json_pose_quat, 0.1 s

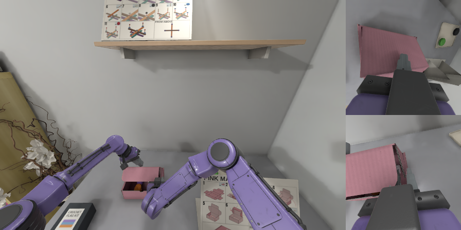R 578 -82 923, 81 -25 -53, -30 -95 -1, 20. L 663 11 993, 7 -49 -87, -26 -85 46, 0. Base. Camera 138 -27 1539, 87 -26 -43, -29 -96 0
{"right": {"position": [0.578, -0.082, 0.923], "rotation": [0.070, 0.864, -0.136, 0.479], "gripper": 0.020}, "left": {"position": [0.663, 0.011, 0.993], "rotation": [0.246, 0.960, -0.116, 0.068], "gripper": 0.000}, "base": [0.000, 0.000, 0.000]}

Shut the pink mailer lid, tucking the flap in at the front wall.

{"right": {"position": [0.548, -0.076, 0.935], "rotation": [0.064, 0.880, -0.125, 0.453]}, "left": {"position": [0.663, 0.012, 0.991], "rotation": [0.245, 0.960, -0.116, 0.067]}}
